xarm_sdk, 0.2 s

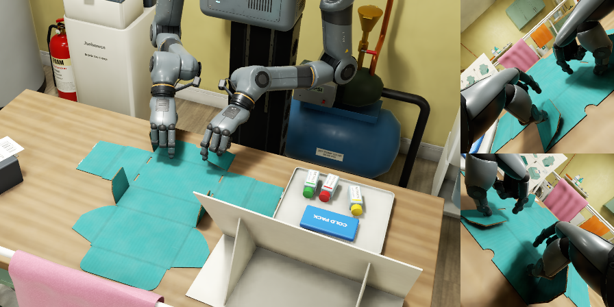R 485 -71 25, 18 7 -98, 92 35 19, 25, tips 17 17 123, 26 75 125, 6 44 75, -13 40 67. L 478 57 43, 34 -7 -94, -92 18 -34, 25, tips 17 -18 124, 26 -75 125, 6 -44 75, -13 -40 67. Base. Camera 1553 476 1001, -73 -25 -64, -35 93 3
right.set_servo_cartesian([485.1, -71.2, 25.2, 168.8, 0.0, 110.9])
right.set_gripper_position(223)
right.move_thumb(17.2, 17.5, 123.5)
right.move_index(26.1, 74.9, 125.2)
right.move_middle(5.6, 43.5, 74.8)
right.move_ring(-13.1, 40.3, 67.0)
left.set_servo_cartesian([478.5, 57.2, 43.0, -159.9, 0.0, -101.0])
left.set_gripper_position(223)
left.move_thumb(16.5, -17.6, 124.0)
left.move_index(26.1, -74.8, 125.2)
left.move_middle(5.6, -43.9, 75.1)
left.move_ring(-13.1, -40.0, 66.7)
base.move(0.0, 0.0, 0.0)

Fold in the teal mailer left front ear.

right.set_servo_cartesian([488.2, -68.3, 23.1, 168.3, -0.1, 111.4])
right.set_gripper_position(246)
right.move_thumb(19.2, 14.5, 124.5)
right.move_index(25.8, 75.0, 125.2)
right.move_middle(5.6, 43.5, 75.5)
left.set_servo_cartesian([480.4, 59.6, 51.9, -160.6, 0.1, -101.5])
left.set_gripper_position(233)
left.move_thumb(17.0, -17.0, 123.7)
left.move_index(25.7, -75.0, 125.2)
left.move_middle(5.6, -43.9, 75.2)
left.move_ring(-13.1, -39.9, 67.2)
